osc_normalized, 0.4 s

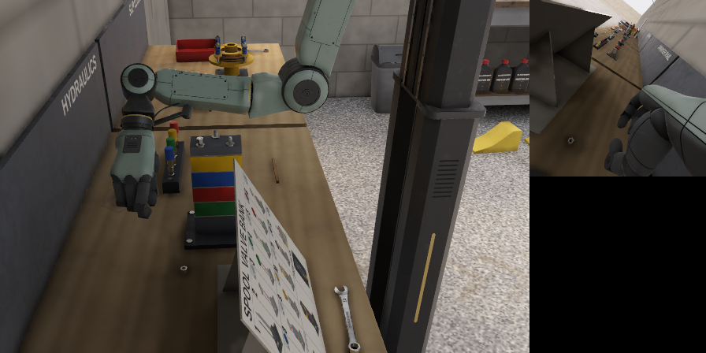R 505 158 146, -4 8 -100, 12 99 7, 11, tips 22 35 129, 24 78 130, 8 53 89, -13 49 80. Base. Camera 340 1043 733, -7 -86 -50, -100 8 1

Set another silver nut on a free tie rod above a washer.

[-0.136, 0.057, -0.188, -0.028, -0.027, 0.743, 0.81, 0.000, 0.000, 0.000, 0.000, 0.000, 0.000, 0.000, 0.000, 0.000, 0.000, 0.000, 0.000, 0.000, 0.000, 0.000]
